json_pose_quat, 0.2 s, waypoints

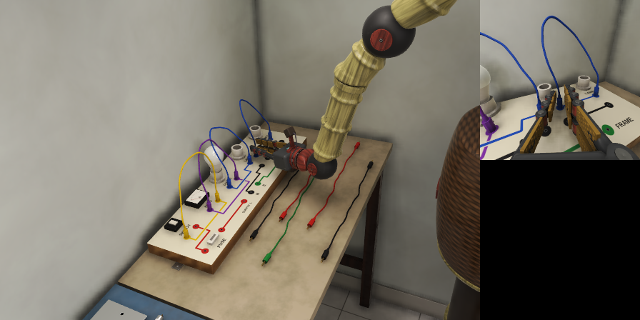R 757 -124 74, 91 -37 -21, -38 -93 1, 19. Base. Camera 145 1004 878, 43 -71 -55, -88 -46 -9
{"arm": {"position": [0.757, -0.124, 0.074], "rotation": [0.123, 0.763, -0.148, 0.617], "gripper": 0.019}, "base": [0.000, 0.000, 0.000]}

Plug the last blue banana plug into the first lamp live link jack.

{"arm": {"position": [0.722, -0.109, 0.083], "rotation": [0.131, 0.777, -0.174, 0.591], "gripper": 0.025}}
